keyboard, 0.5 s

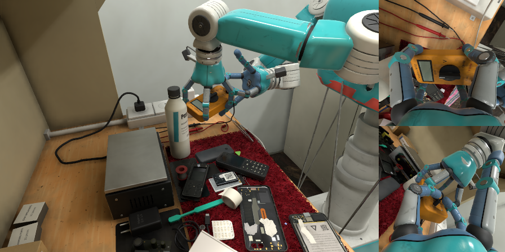R 78 253 598, -90 -9 -43, -40 -23 88, 8, tips 0 -11 111, 93 0 111, 0 10 111, -92 0 112. L 29 293 585, -3 98 18, 16 -17 97, 95, tips 0 56 122, 53 0 124, 0 -52 123, -50 0 123. Camera 411, -4 52 85, 100 7 0

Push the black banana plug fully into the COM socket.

R> r1 x8 thumb 0 8 0 middle 0 -7 1 L> x15
